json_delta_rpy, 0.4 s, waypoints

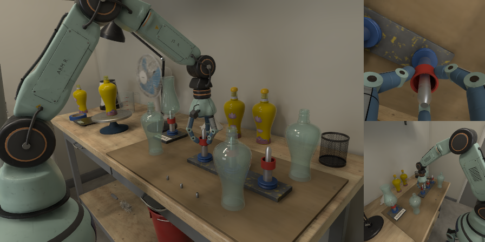R 482 -92 103, -1 0 -100, 2 100 0, 32, tips 0 -23 146, 21 11 145, -21 12 145. Base. Camera -73 -681 419, 59 75 -29, 77 -63 -7

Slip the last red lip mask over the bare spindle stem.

{"arm": {"position": {"x": -0.2, "y": 0.0, "z": -5.9}, "rotation": {"roll": 0.0, "pitch": -0.1, "yaw": 0.0}, "grip": 0.26, "thumb": {"thumb_x": 0.0, "thumb_y": -3.4, "thumb_z": 0.0}, "index": {"index_x": 3.2, "index_y": 2.1, "index_z": 0.1}, "middle": {"middle_x": -3.3, "middle_y": 2.0, "middle_z": 0.1}}, "base": {"forward": -0.2, "left": 0.2, "turn_left": 0.0}}
